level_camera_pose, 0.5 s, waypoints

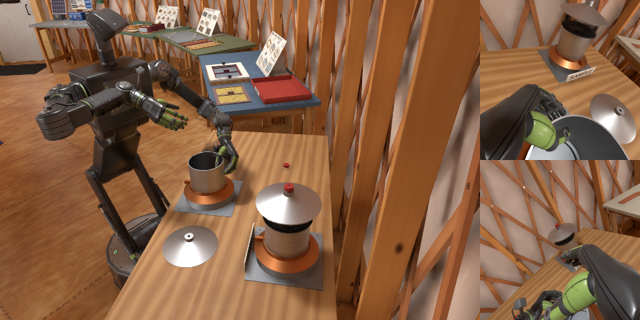R -249 513 1166, 80 48 37, 39 6 -92, 96, tips 15 -12 123, 21 106 124, 4 106 125, -13 107 122, -28 104 102. L -112 779 1176, -47 66 -59, -86 -21 46, 19, tips 15 -30 124, 21 -64 125, 4 -63 125, -12 -65 121, -27 -66 109. Base. Camera 943, -2 53 85, 100 4 0
R438628542580548537539506408096t500500500i500500500m500500500r500500500l500500500 L472695544453566441414479546019t500500500i500500500m500500500r500500500l500500500 B500500500

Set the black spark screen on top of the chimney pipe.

L472676544453566441414479546019
